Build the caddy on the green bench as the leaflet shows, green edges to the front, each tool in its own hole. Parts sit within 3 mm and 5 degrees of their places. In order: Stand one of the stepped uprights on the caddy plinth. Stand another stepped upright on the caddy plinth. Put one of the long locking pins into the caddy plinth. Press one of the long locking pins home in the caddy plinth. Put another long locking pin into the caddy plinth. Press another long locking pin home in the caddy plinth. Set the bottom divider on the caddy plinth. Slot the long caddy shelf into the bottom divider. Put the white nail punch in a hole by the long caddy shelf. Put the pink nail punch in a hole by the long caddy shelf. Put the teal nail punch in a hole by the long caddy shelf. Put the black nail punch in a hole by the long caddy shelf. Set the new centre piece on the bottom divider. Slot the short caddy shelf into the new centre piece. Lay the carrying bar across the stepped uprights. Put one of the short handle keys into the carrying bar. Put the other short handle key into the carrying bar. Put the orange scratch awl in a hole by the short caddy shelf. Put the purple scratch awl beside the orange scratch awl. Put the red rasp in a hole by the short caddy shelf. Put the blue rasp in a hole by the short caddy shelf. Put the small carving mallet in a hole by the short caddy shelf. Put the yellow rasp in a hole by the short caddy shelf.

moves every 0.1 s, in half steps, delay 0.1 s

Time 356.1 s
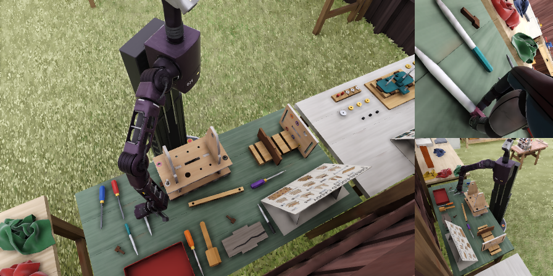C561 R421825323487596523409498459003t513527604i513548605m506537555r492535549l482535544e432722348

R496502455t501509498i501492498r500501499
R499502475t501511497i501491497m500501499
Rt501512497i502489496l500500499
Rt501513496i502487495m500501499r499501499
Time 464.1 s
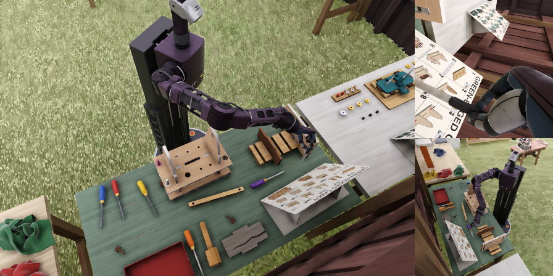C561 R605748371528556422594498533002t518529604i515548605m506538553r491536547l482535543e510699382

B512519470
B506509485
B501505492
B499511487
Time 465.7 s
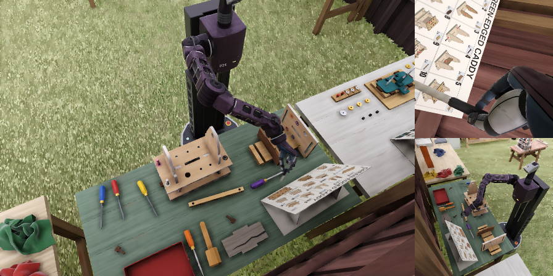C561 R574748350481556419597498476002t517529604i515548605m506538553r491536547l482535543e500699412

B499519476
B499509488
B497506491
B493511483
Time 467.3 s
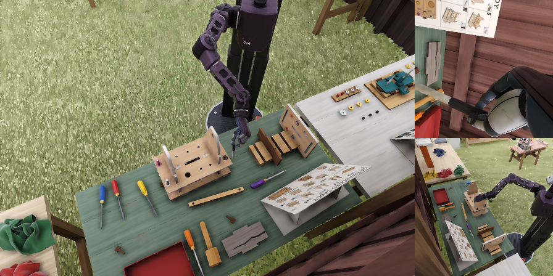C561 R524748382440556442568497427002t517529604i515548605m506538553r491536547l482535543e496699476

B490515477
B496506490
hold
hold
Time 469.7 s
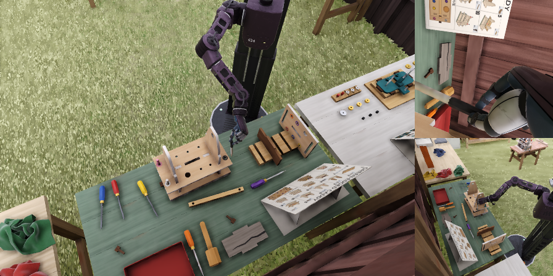C561 R526757388441556443568497427002t517529604i515548605m506538553r491536547l482535543e498705479

R492500498
R481502493
R474504489
R474504489
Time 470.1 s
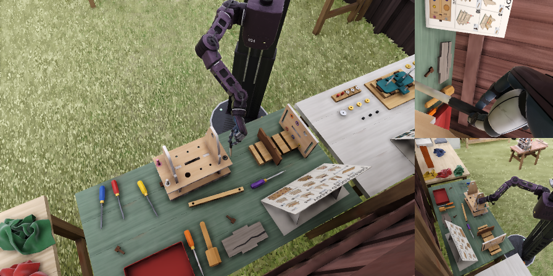C561 R523757387441556443568497427002t517529604i515548605m506538553r491536547l482535543e498706479

R473504491
R475502492
R484502496
hold
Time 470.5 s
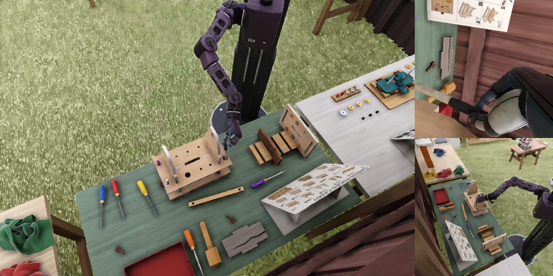C561 R518758385440557443568497427002t517529604i515548605m506538553r491536547l482535543e496707480

R504498502
hold
hold
hold
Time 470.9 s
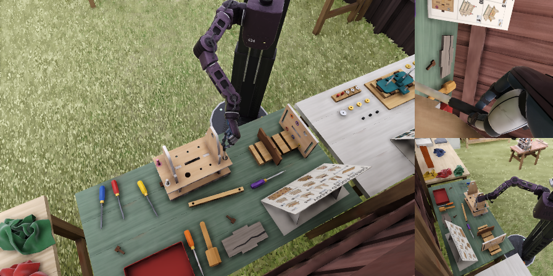C561 R517759385440556443568497427002t517529604i515548605m506538553r491536547l482535543e496707480

hold
R504502504
R504506504
R504510504
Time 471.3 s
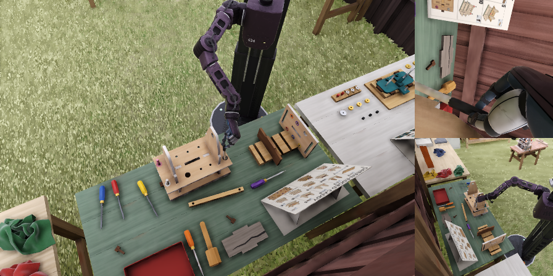C561 R518759385441556443568497427002t517529604i515548605m506538553r491536547l482535543e496708480

R503510504e503502499
R503510504
R504512502
R504498502
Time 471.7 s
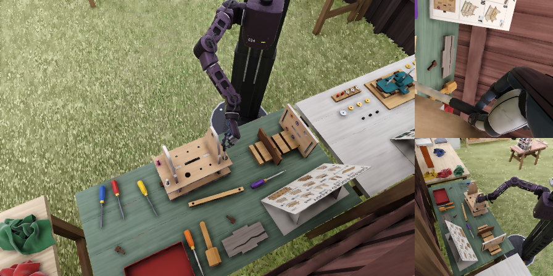C561 R518761385440556443568497427002t516529604i515548605m506538553r491536547l482535543e496708480

hold
hold
R502498501
hold
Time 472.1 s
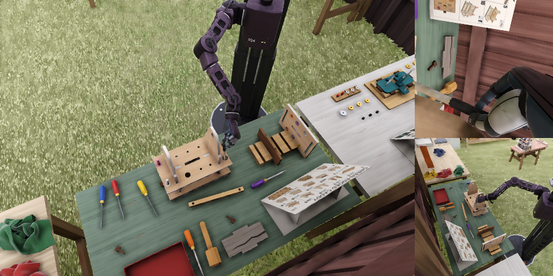C561 R518760385440556443568497427002t516529604i515548605m506538553r491536547l482535543e496708480

hold
R504494502
R504488502
R504484502
R504484502
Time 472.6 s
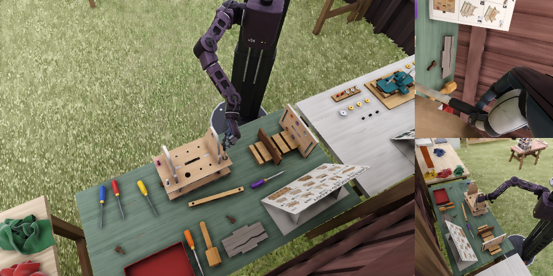C561 R518759385441557443568498427002t516529604i515548605m506538553r491536547l482535543e496707480

R502488501
Rt501515495i501483493
hold
hold
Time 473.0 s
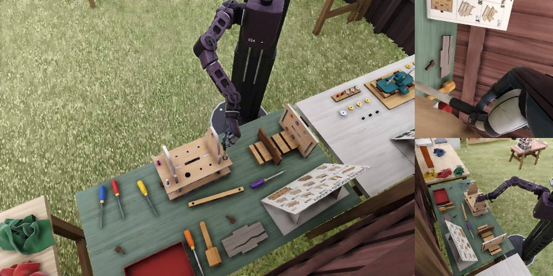C561 R518758385440556443568497427002t517528605i513548605m506538553r491536547l482535543e496706480

hold
R509498504501500507500
R514500507500502513500
R518500509501504516500
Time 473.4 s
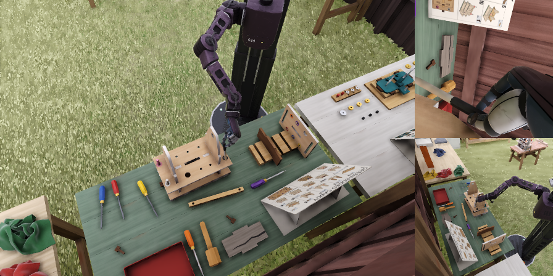C561 R519758385438554443568500427002t517528605i513548605m506538553r491536547l482535543e497706479

R518502509503504517500e516502495
R518500509503504517500e513508496
R516502508502502514500e515510492
R511500505502502510500e512506495
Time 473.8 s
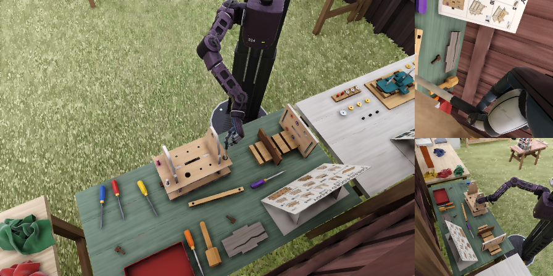C561 R521758387431548446566509425002t517528605i514548605m506538553r491536547l482535543e500707478

Rt499516494i503485493
hold
hold
R503500504
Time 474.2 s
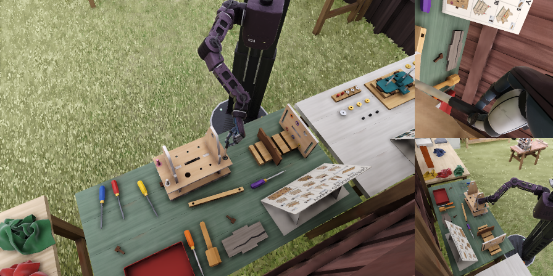C561 R522758387430547446565511425002t516528604i516548605m506538553r491536547l482535543e501707478

R502504501
R502508501e495518502
R502510501e492526503
R499510502e495518502
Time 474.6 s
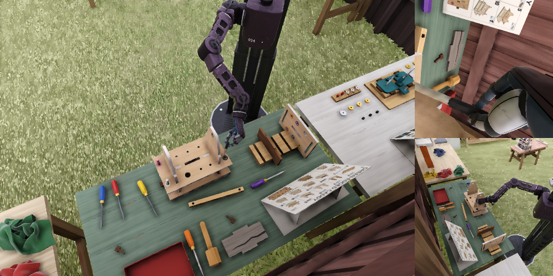C561 R522760387430547446565511425002t516529604i516548605m506538553r491536547l482535543e500710478

R499508502e501510498
R502508501
R504512502
R502496501
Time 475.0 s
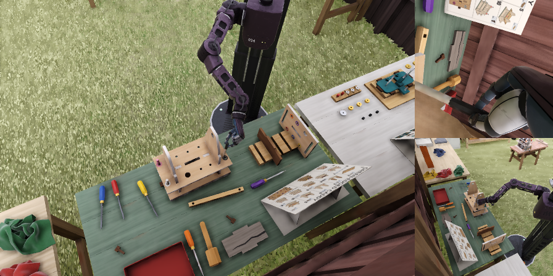C561 R521761387430547446565510425002t514528604i516548605m506538553r491536547l482535543e500711478

Rt503516494i501484493
hold
hold
Ri497483492
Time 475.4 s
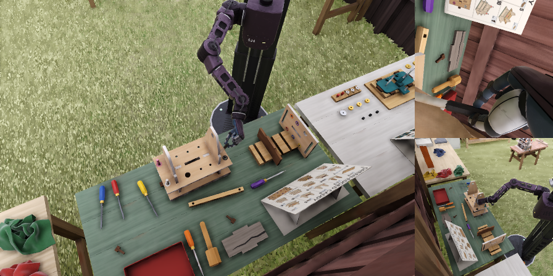C561 R521761387430547446565511425002t515528604i520547605m506538553r491536547l482535543e500711478

hold
R503496504t503516494i496483492
R504492502t499512495i496492496
R504488502
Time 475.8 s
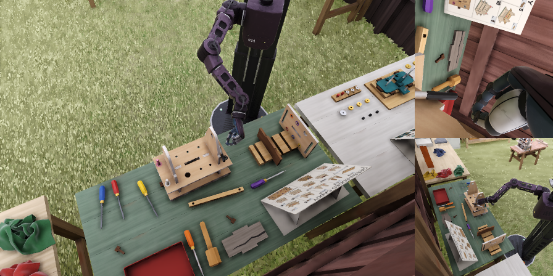C561 R521760387430547446565510425000t514534603i517541603m506538553r491536547l482535543e500710478

R504500502t499499502i497504503m499499510r501498508l501498507
R501504503t501500502
Rt501501502i500500502r500499507
Rt501503500i500498500m500500502
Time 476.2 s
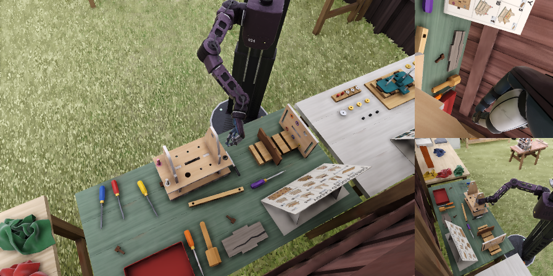C561 R521760387430547446565511425000t512534605i514545606m505537562r492534555l482533549e500711478

Rt501508497i501491497m500500499r499500500
Rt502515494i503485494m500500497r500500497l500500498
Rt502517493i503482492
Rm500500497
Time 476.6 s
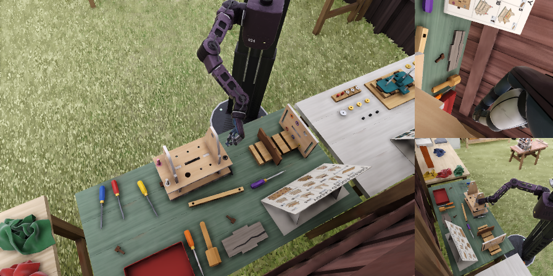C561 R521760387430547446565511425000t512536604i514542605m505537560r491534553l482533548e500710478

R504498502502500501500m500500497r500500498l501500498
R507496508509496500500r500500498
R508494515518492500500m500500497r500500498l500500498
R509492522528490498500r500500498l500500498
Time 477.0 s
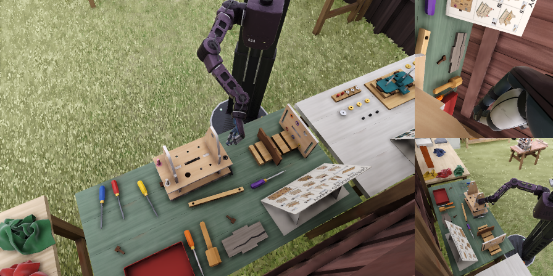C561 R522760388431550447567515427000t511536604i515542605m505537557r492534551l482533546e500708478

R509492527532486498500m500500498r500500498
R510492530534484499500m500500498r500501498l500501498
R509494531534482499500i502485493l500500499
R507494530532480498500t503507497i501493497m500500501r500500501l500500501
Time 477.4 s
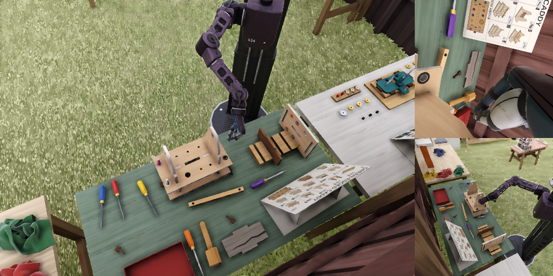C561 R523759395438563454575531442000t511536604i514542605m505537554r492534549l482534544e498702479

R504496531531480500500t502493500i499507500m500500505r500500503l500500503
R504496531531480500500t502485501i498515500m500499507l500499503
R504496533531478500500t501485501i498515500m500500506r500500502l501498503e496488503
R504494533532478498500m500500504r500500502e497494501
